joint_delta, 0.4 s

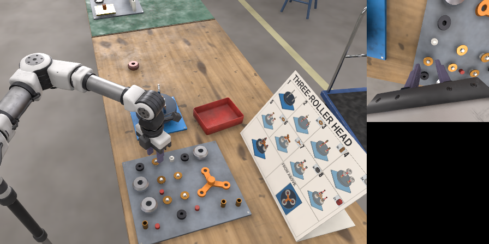R joints -87 91 92 114 90 87 108, 629 226 48, 0 0 -100, 71 -70 0, 37. Torso joints 630. Base. Camera 706 -386 842, 2 69 -72, 100 -2 1

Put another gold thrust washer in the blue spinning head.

R501484527497526482500500 B500500500
